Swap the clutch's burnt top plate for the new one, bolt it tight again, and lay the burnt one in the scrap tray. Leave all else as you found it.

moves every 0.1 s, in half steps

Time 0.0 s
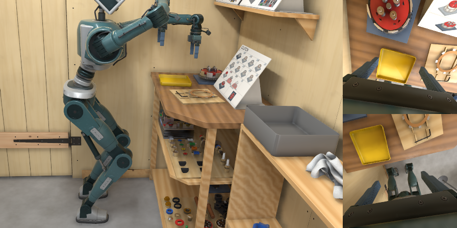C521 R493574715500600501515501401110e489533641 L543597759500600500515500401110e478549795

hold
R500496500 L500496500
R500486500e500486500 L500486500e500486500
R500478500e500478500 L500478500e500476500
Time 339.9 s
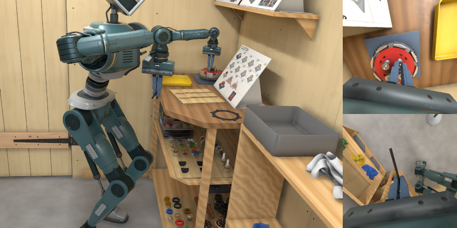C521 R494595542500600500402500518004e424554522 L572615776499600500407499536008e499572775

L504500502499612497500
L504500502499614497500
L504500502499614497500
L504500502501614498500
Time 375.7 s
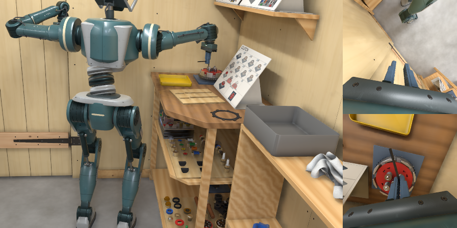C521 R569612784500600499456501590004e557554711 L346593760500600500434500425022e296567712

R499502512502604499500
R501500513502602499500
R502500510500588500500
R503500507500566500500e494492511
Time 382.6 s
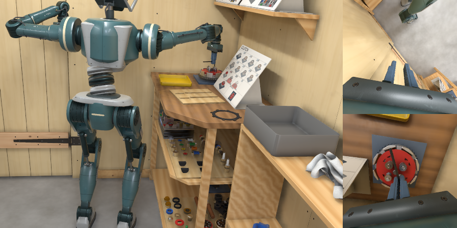C521 R579612785500600500462500593004e555555714 L346593760500600500434500425022e296567712

R499500512503600501500e494490511
R502500510500586500500
R503500507500566500500
R502500505502540499500
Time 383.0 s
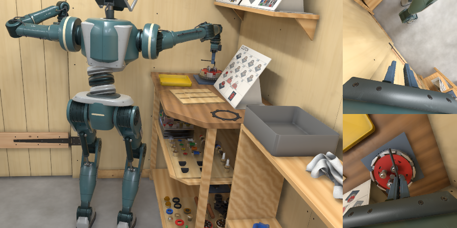C521 R579612787500600499521501598004e554554717 L346593760500600500434500425022e296567712

hold
hold
R503500501500506500500
R503500501500502500500
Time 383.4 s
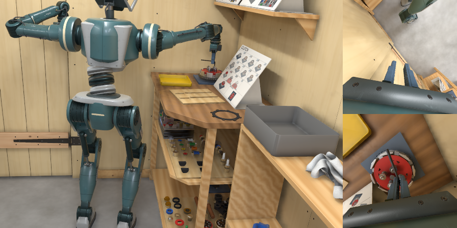C521 R579612787500600500526500597005e554554716 L346593760500600500434500425022e296567712

R502500499500488500500
R501500497500474500500
R501498497500472500500
R501494497499474498500
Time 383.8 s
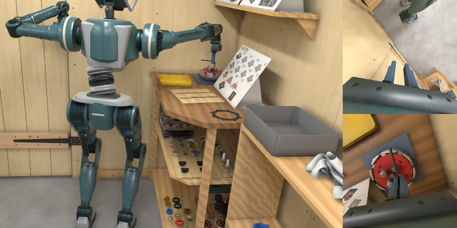C521 R579612786499600500509500600004e554554716 L346593760500600500434500425022e296567712

R501482497499484498500
R501474497500488500500
R498478495500466500500
R499486492500434500500
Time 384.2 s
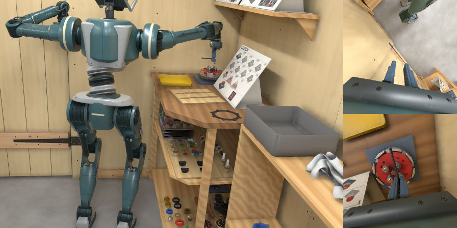C521 R578607785500600500488500599004e555553715 L346593760500600500434500425022e296567712

R498494490500414500500
R498498490498406501500
R496500491497404499500
R498500490499404498500
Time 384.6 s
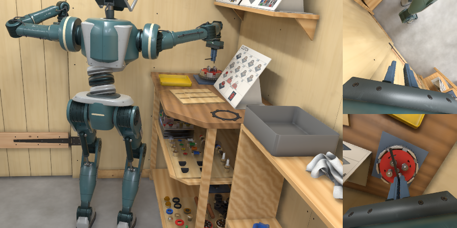C521 R578607783500600500428501569004e556554713 L346593760500600500434500425022e296567712

R498500490500404500500e505498487
R498500490500402500500e505496491
R498500490500402500500
R498500490500404500500
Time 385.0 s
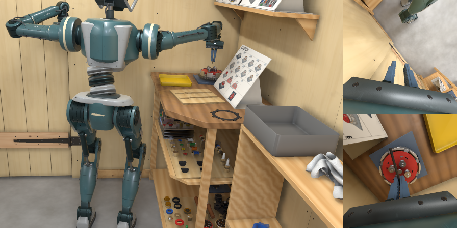C521 R578607781500600500400500504004e557554710 L346593760500600500434500425022e296567712

R498500490498404501500
R498500490498402501500
R498500490500402500500
R497500488499404498500
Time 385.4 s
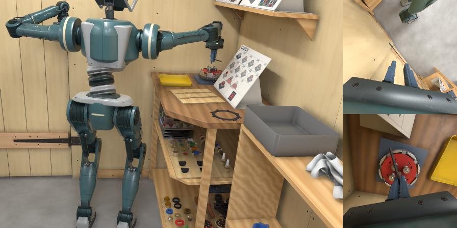C521 R577607779500600500422500438004e558555707 L346593760500600500434500425022e296567712

R497500488499404498500e504498485
R498502490498404501500
R498500490498404501500
R498502490500406500500
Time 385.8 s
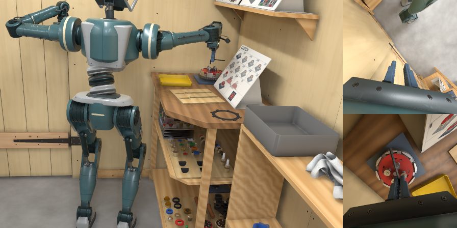C521 R577607777500600500481500402004e559555705 L346593760500600500434500425022e296567712

R499500492500422500500
R499500494500442500500
R498500496500468500500
R499500498500488500500
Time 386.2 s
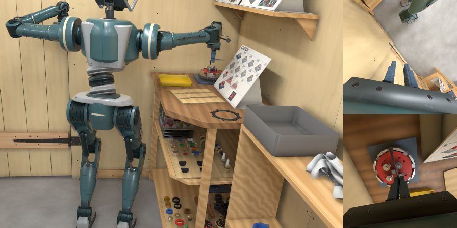C521 R576607776500600500516500401004e560556703 L346593760500600500434500425022e296567712

hold
hold
R501510502
R501518502
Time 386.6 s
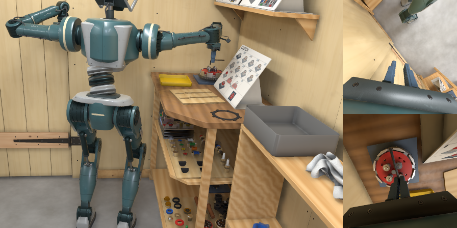C521 R577608776500600500517500402004e560557703 L346593760500600500434500425022e296567712

R501520502500498500500
R500516500
R500512500
R500510500
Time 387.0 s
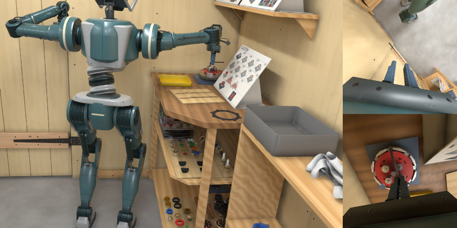C521 R577611776500600500518500402004e560558703 L346593760500600500434500425022e296567712

R500508500
hold
hold
R501504497500528500500
R501504493500558500500e501494493
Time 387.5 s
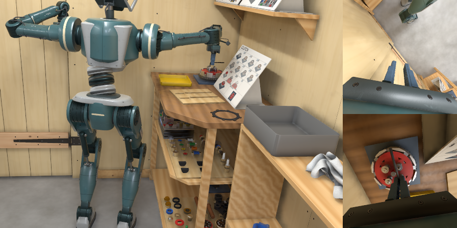C521 R577611776500600500511500401004e560558703 L346593760500600500434500425022e296567712

R500504491500582500500
R498504490500596500500
R495504489500602500500
R493504490500604500500
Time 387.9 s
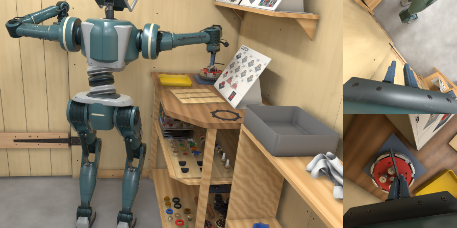C521 R576611774500600500448501415004e561558701 L346593760500600500434500425022e296567712

R492504493499604503500
R490504493499604503500
R489504496500604500500e500494491
R488504499500604500500
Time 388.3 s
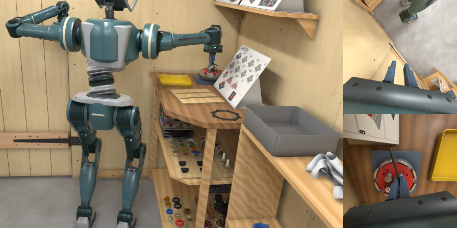C521 R574611772500600500404500474004e561558699 L346593760500600500434500425022e296567712

R487504501501604502500
R488502503501604502500
R489502505500604500500
R491502509500604500500
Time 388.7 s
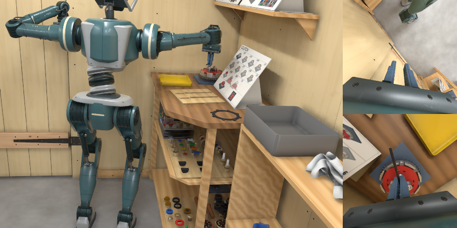C521 R572611772500600500412500547004e561558699 L346593760500600500434500425022e296567712

R492502510500604500500
R494502511503604501500e498492510
R497502512502604499500
R499502512502604499500
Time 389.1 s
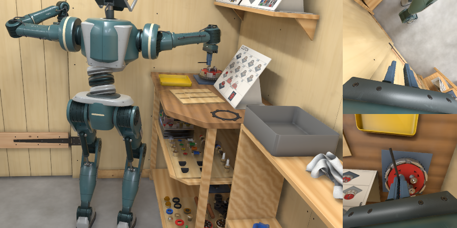C521 R570612774500600500469500595004e560557701 L346593760500600500434500425022e296567712

R501502513502604499500
R503500512502600499500
R505500511500584500500
R504500509500566500500
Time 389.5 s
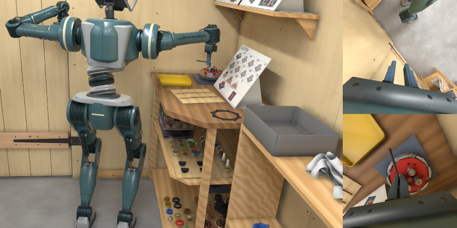C521 R570612776500600500536500593004e560556703 L346593760500600500434500425022e296567712

R504500505502540499500
R503500503502518499500
hold
hold
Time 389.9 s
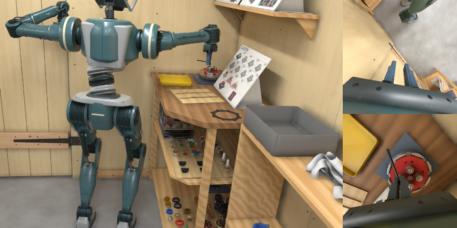C521 R570612777500600500550500586005e560556703 L346593760500600500434500425022e296567712

R503500501500488500500e498490501 L513498501503504497500
R500500500500472500500 L529494502506510495500
R499498498500472500500 L549490502509516491500
R499494498500476500500 L564486502512522488500
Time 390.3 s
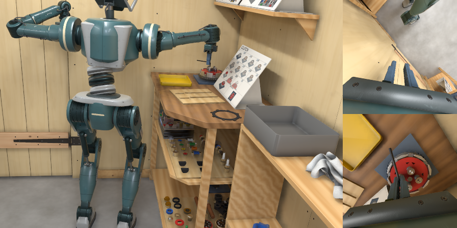C521 R570612776500600500537500593004e560555703 L352592760503600504429505429022e297568715

R499482498500484500500 L584480502514528483500
R496472500502492499500 L599478501517532479500
R476470500504488498500 L615476501517538475500
R449474499507480497500 L623472500517540470500
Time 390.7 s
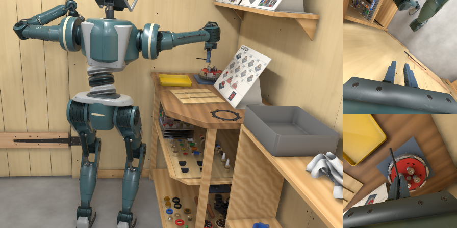C521 R568607776500600501528499596004e560555702 L372587761520597513417524449022e302572728

R421478496514468496500 L626470498514542467500
R401482494516462497500 L628470497511542466500
R386482494519456498500 L628470497509542467500
R378480496520452500500 L625470496509540465500
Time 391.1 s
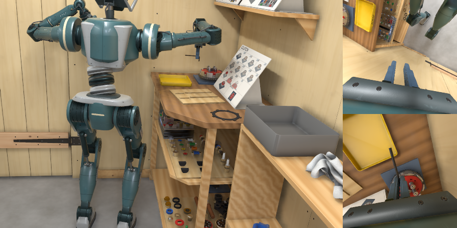C521 R548602776502599513501487599004e561556696 L399581760546588511414547479022e314576745

R375480495519452503500 L618470493505538467500
R372480494520452504500e499492498 L605474495502534471500
R370480495521450508500e497488503 L588478496502528475500
R370478495519450509500e495486513 L570482495499524478500
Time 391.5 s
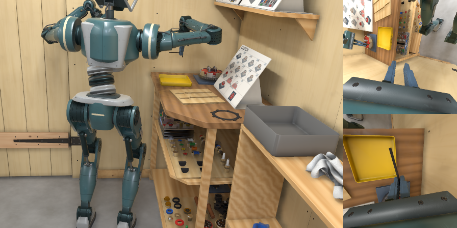C521 R522598775493596528468471590004e561555695 L422575759564576499424565501022e328580757

R370480493518450512500e494486520 L549486498500516485500
R370480493516450512500e491482528 L533492501500510489500
R369478491515452515500e489478534 L515496500
R368478489514452518500 L504500500499502498500
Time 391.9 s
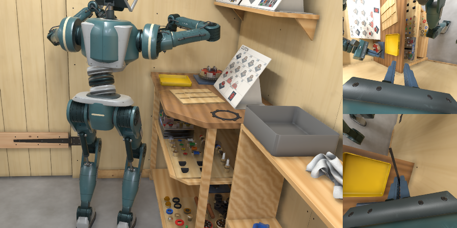C521 R494593774475590534441457569004e559551701 L430573758570571493430571507022e334583761

R366476490514450518500
R368478489513450518500
R367478487509452520500e469476562
R369478486508452523500
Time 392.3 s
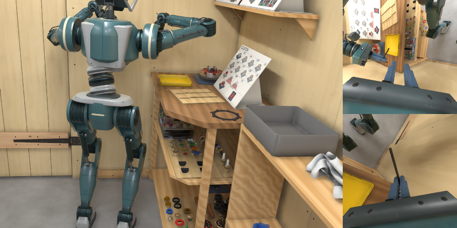C521 R466588771452583529428444540004e554546713 L430573758570571492430571507022e334583761

R376478488507454521500
R389480488505458520500
R406482490503466516500
R423486490502472514500
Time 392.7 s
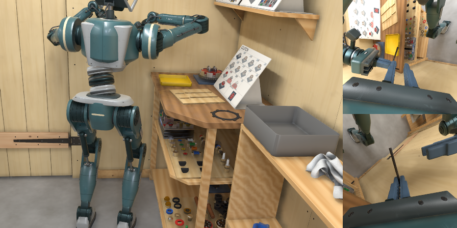C521 R445584769436575516427434518004e545545727 L430573758570571493430571507022e334583761

R447490493500480511500
R465492496499488507500
R481496497500494504500
hold
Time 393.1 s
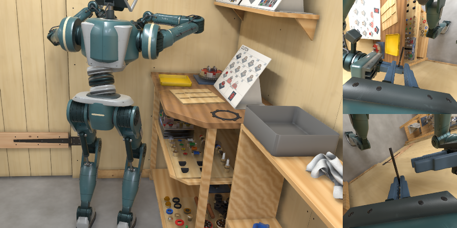C521 R434582767430571508430429508004e541547733 L430573758570571493430571507022e334583761

hold
hold
L509512496
L519522494498498501500
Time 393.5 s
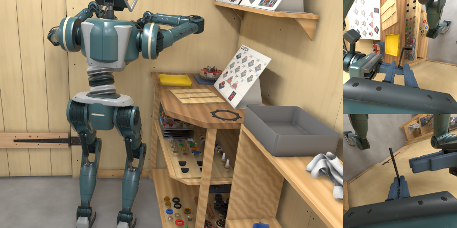C521 R434582767430571508430429508004e541547733 L431575758570571492430571507022e334583761

L525528493
L526528495
L524526496
L518522496
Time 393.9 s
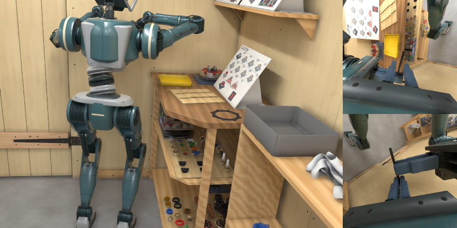C521 R434582767430571508430429508004e541547733 L436580757570571492429570506022e337586762

L510512498
hold
hold
hold
L500500500499500498478
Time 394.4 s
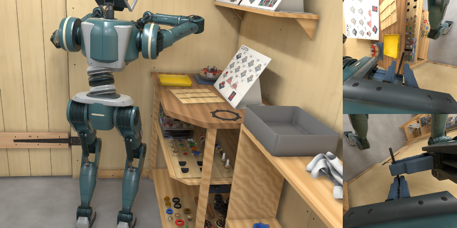C521 R434582767430571508430429508004e541547733 L437581757570571492429571506020e338587762

hold
hold
hold
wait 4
R500500500500500500516
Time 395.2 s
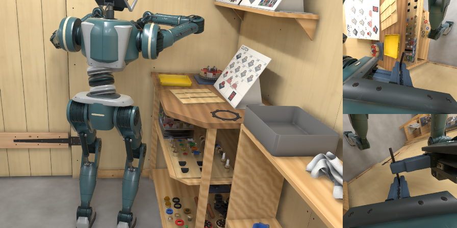C521 R434582767430571508430429508004e541547733 L437581757571570492430571506004e338587761

hold
hold
hold
R504496500
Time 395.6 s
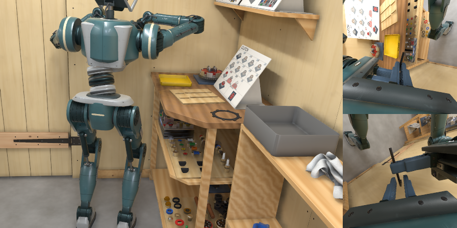C521 R434582767430571508430429508020e541547733 L437581757571570492430571506004e338587761

R511490500
R517482499
R523476498
R523476498
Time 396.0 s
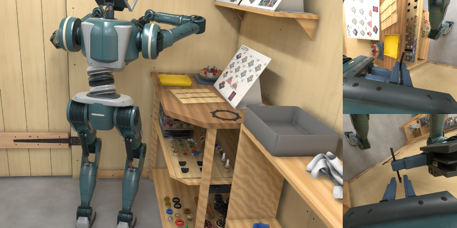C521 R438579767430571508430429508020e543547730 L437581757571570492430571506004e338587761

R519480498e511492484
R512488497
hold
hold
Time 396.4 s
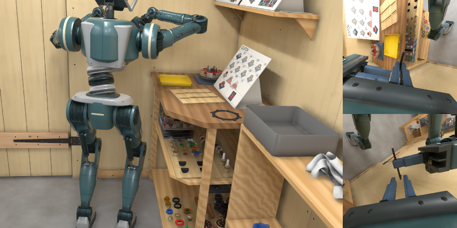C521 R441576767430571508430429508020e545546728 L437581757571570492430571506004e338587761

hold
B498499497
B493498489
B485495476
B478493463
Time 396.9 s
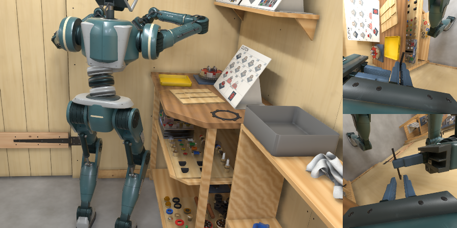C521 R443576765430571509430429509020e547546721 L439582755571570491430571507004e341587761

L503498496501500502500 B471491452
B465489443
B460488435
B457487428
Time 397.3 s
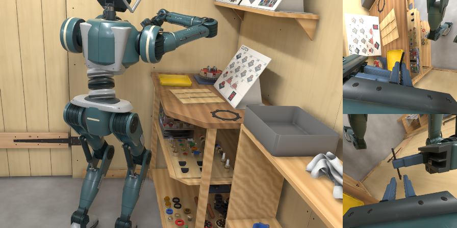C521 R461576745433571522433429521020e555546686 L455581735567571478432571520004e359587760

B454487424
B453487422
B453487422
B455487424
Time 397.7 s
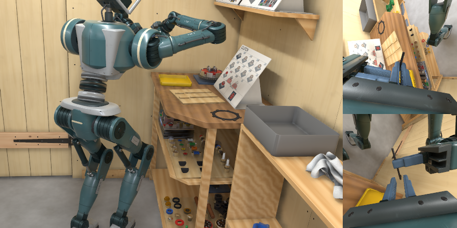C521 R478576714439571537439429536020e557546636 L471581707561571464438571535004e383587753

L499500502 B457487429
B461488435
B466490443
B472492453
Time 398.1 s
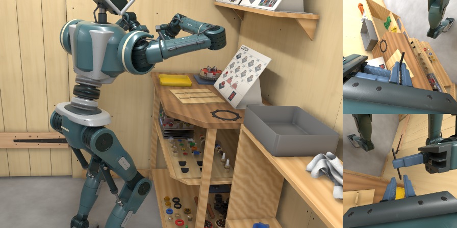C521 R487576686448570548448429547020e549546594 L479581680552571453446570546004e401587742

B479493465
B486495477
B494498489
hold
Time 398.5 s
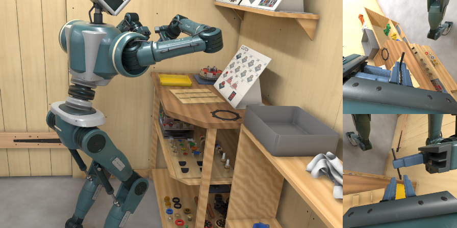C521 R489576674451570552451429551020e544546578 L480581669549571449450570550004e408587737

hold
hold
hold
hold
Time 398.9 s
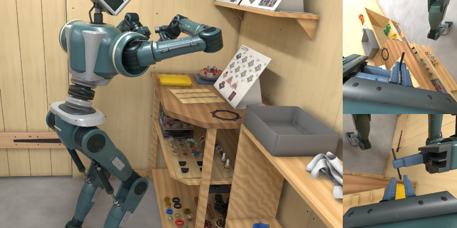C521 R489576675451571551451429551020e544546579 L480581670549571449450571550004e408587738

hold
R511498490495500496500
R524498478491500491500
R539496465486500487500
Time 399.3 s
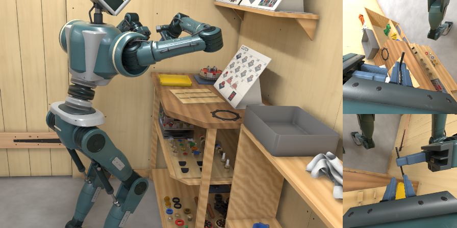C521 R493576672454575548448434554020e544545577 L480581670549571449450571550004e408587738

R551494454482500482500 L502502501500502500500
R567492439475500477500 L508510502503514504500
R579490427471500473500 L515522501510530507500
R591488417466500468500 L530538503517548510500
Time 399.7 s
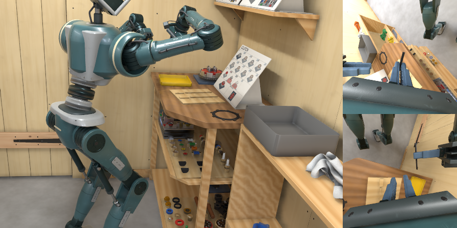C521 R508574658469589533439454565020e542543571 L482585670538575446456566561004e411587737

R596486411465500466500e485476471 L539552507523566513500
R594486414465500467500e486478473 L548562512530580512500
R586486422467500471500e489484481 L553568514535590506500e598462458
R574488434473500474500 L558570519538596500500e591432459
